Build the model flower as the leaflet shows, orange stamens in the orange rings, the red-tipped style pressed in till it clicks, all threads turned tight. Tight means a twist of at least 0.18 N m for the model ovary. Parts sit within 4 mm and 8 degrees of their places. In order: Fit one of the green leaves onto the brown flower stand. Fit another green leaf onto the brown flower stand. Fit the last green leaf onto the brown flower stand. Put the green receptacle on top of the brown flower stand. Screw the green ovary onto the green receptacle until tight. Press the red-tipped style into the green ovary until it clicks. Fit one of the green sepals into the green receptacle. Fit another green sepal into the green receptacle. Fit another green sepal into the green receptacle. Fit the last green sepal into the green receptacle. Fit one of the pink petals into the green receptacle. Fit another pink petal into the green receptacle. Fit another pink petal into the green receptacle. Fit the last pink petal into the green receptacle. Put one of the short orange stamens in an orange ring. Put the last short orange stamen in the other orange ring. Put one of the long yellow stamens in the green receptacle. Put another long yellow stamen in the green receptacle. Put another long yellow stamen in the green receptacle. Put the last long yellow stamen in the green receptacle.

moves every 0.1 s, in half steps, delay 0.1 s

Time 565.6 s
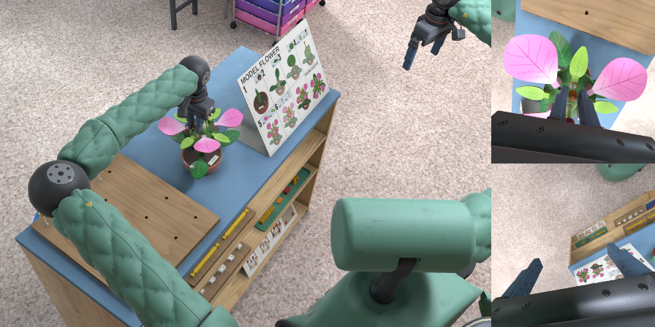C550 R635717529500600500420500440110e728705456 L478772508500600500415500552018e420703396

L500414498e515466503
L490398490500500500506e512462498
L470386479500502500500e503456483
L445400463
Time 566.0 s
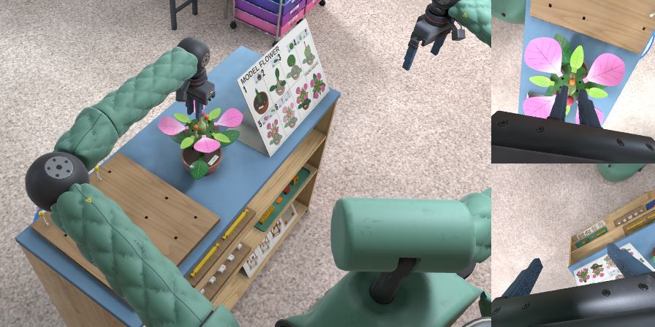C550 R635717530500600500420500440110e728705457 L477755508500600500415500552018e421694393

L415428448500504500500
L400472439500506500500e457504441
L398510439500506500500e455518441
L398534439500506500500e453532441
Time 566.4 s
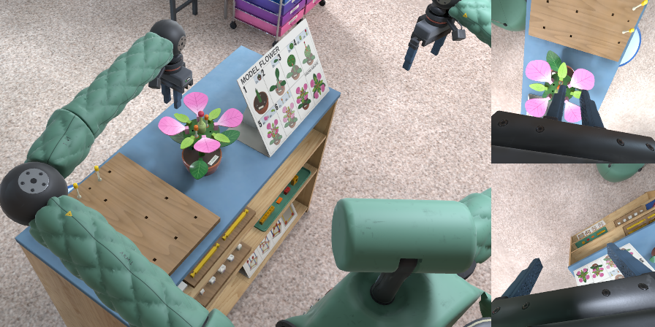C550 R634717529500600500420500440110e728706457 L461740498500600500416500555024e413689380

L400544439500508500500e453540441
L399546437498508500500e457540441
L399546437498506500500e463534442
L400548439500506500500e465538441
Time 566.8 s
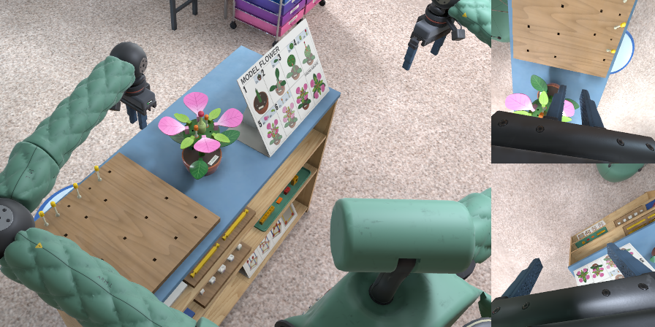C550 R635717530500600500420500440110e728705456 L438750486500600500420500559024e402695363

L397548437500506500500e467540439
L397548437500508500500e471538442
L397546437500508500500e476536443
L400546439500506500500e478538447
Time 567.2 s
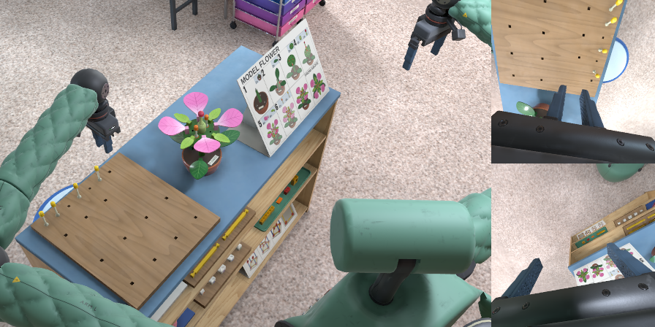C550 R634717529500600500420500440110e728705456 L416761473500600500423500563024e394703347

L400546439500506502500e481536451
L399546437500506502500e483534450
L399548437500506500500e487530450
L400552439500506500500e489534459
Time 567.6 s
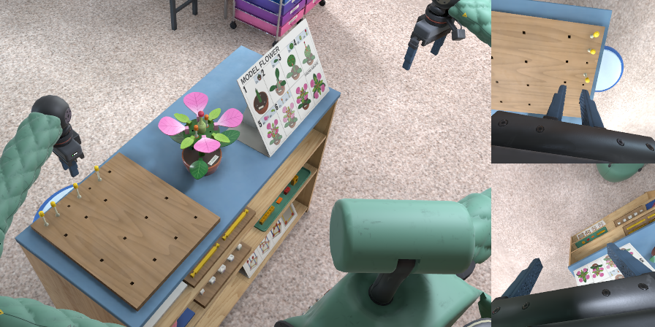C550 R635717530500600500420500440110e729705456 L394771460500600500426500567024e389710333

L411556447e492534465
L427564456500502502500e494532477
L454566470
L477560484
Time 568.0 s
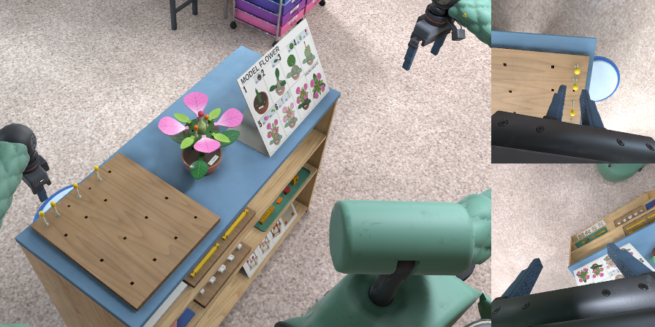C550 R634717529500600500420500440110e728706457 L375784448500600500428500569024e387716322

L490548492500500500500
L497534496
L500522498
L500512498
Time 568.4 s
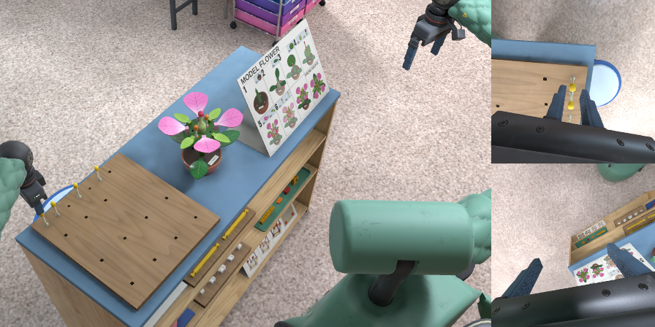C550 R635717530500600500420500440110e728706456 L372796447500600500428500570024e386721322

hold
hold
hold
L499508496
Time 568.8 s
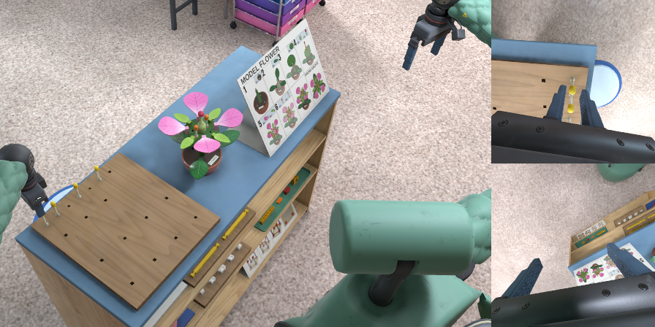C550 R634717530500600500420500440110e728706456 L372798447500600500428500570024e386722322

L499520496e501506516
L499524496
L502518498
L502514498
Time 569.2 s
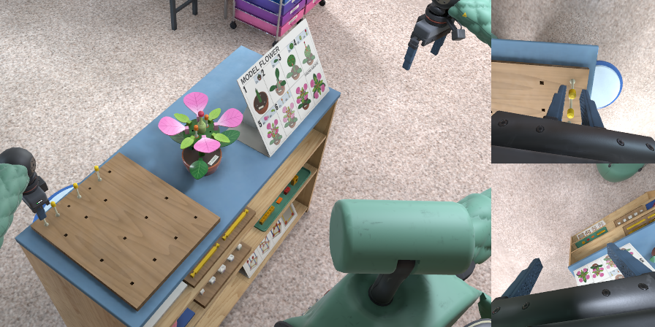C550 R634717530500600500420500440110e728705456 L372802447500600500428500570024e386723322

L500508498
L499504496
L499502496500500500476
hold
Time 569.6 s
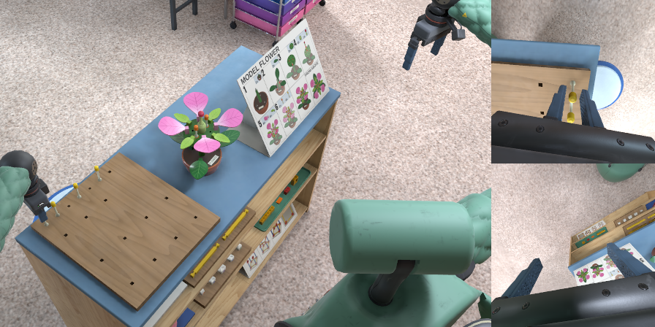C550 R635717530500600500420500440110e728705456 L372804446500600500428500570024e386724323

hold
L500498498
hold
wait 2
L500490498
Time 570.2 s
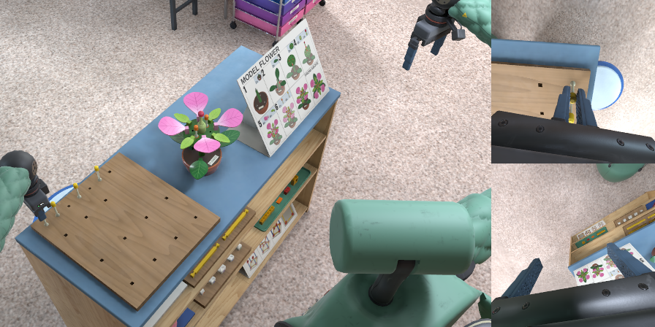C550 R635717530500600500420500440110e728705456 L372804447500600500428500570011e386724323

L500482498
L500476498
L499470496
L499454496
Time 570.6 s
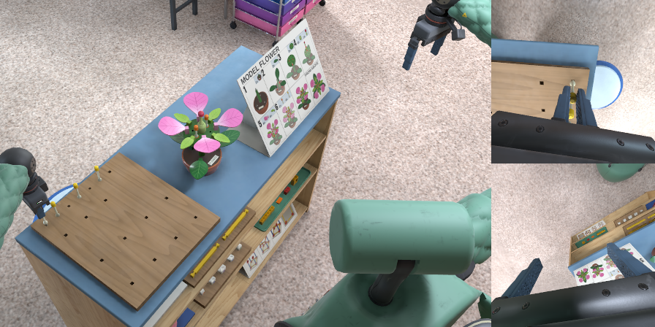C550 R634717530500600500420500440110e728705456 L372801447500600500428500570011e386723322

L502436500e503476508
L516414507500504500500e505466515
L532398519500510500500e507462525
L555404537500520500500e509466547
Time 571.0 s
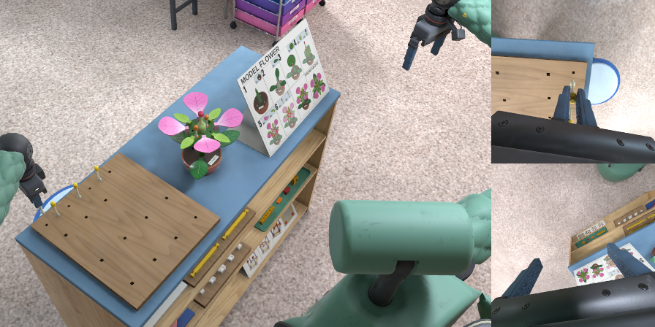C550 R634717530500600500420500440110e728706456 L374786448500600500430500571011e386718322

L579422553500528498500e512472565
L591432563500534500500e515470574
L595434566500540500500e518472578
L593436563500542500500e520474580
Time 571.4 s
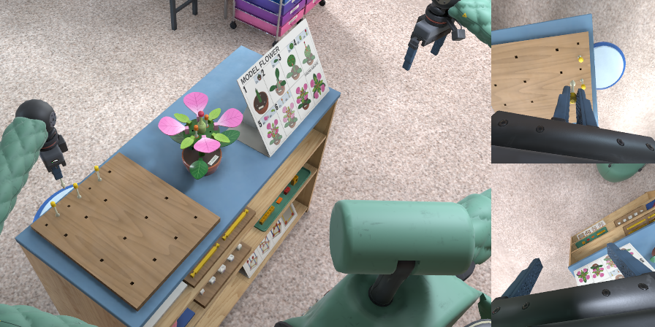C550 R635717530500600500420500440110e728706457 L391769460499600500447500585011e389710331

L592438561500542500500e523478583
L595436562500542498500e527476584
L595436564500542498500e532474588
L591438563502542500500e536474587
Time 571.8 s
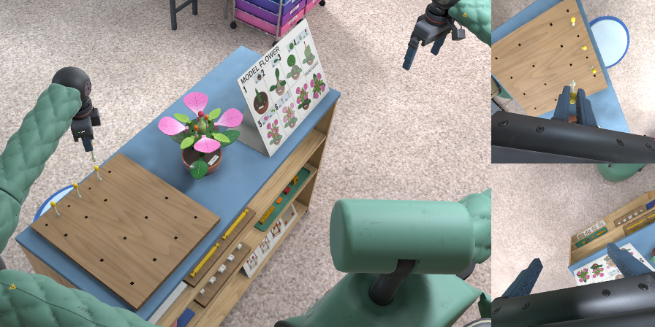C550 R634717530500600500420500440110e728705456 L411756474500600499477501597011e393704347

L595436564502544500500e541476590
L593438563500542500500e545476591
L593436563500542500500e549476593
L592436561502542500500e553478590
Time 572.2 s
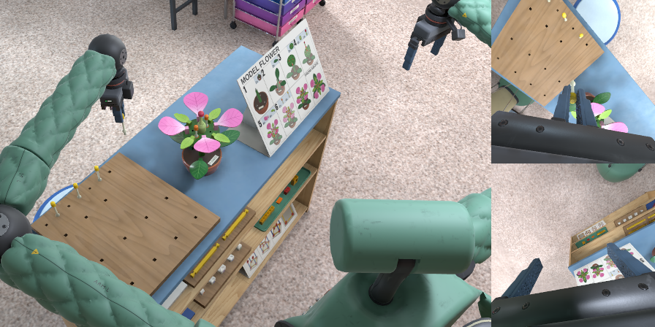C550 R635717530500600500420500440110e728706457 L432742489500600499509501600011e401697364

L595436562502544500500e559480593
L595436562500544500500e566480596
L593440563500542500500e570482593
L595460564502540500500e574488596
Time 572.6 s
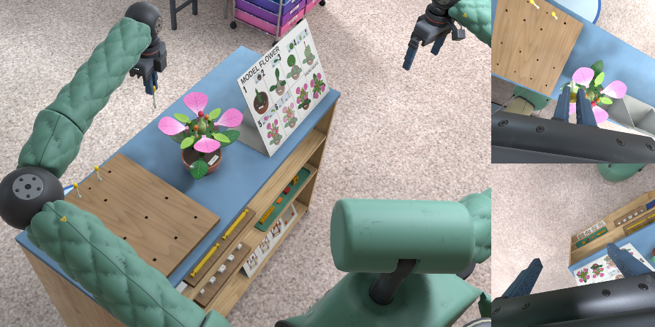C550 R635717530500600500420500440110e728706457 L452729504500600499541501591011e413691381

L600484567502538500500e576502596
L592528561502530500500e567522588
L574566550502522500500e552540574
L546598530502514500500e528558554
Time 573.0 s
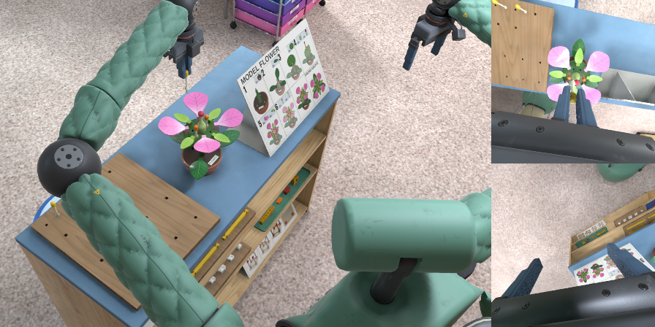C550 R635717530500600500420500440110e728705457 L473730518500600500563500578011e427690398

L521610513e508564533
L504600499e500560522
L501580496e501552518
L501564496500500500500e505540517
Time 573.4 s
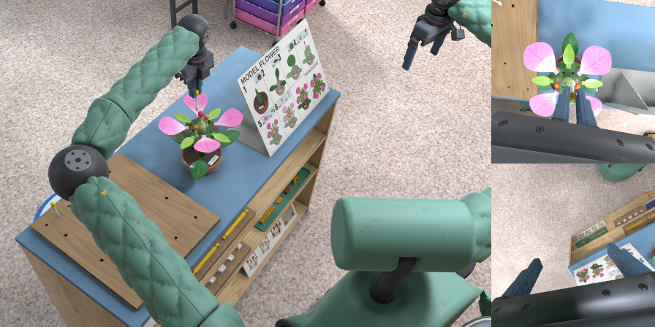C550 R634717530500600500420500440110e728706457 L477753522500600500566500575011e428701404

L502546498e509528517
L500526498
L499516496
L497508496
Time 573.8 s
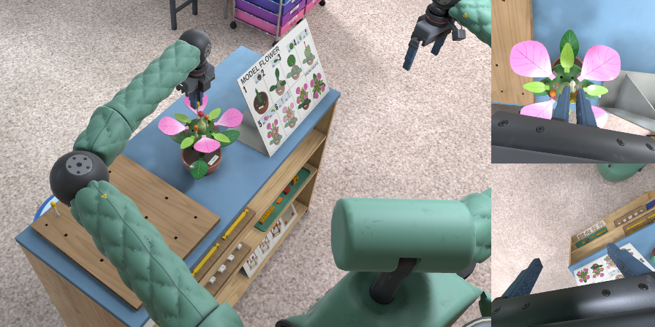C550 R635717530500600500420500440110e728706456 L478762522500600500566500575011e427706405

hold
L499496496
hold
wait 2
L499506496500502500500
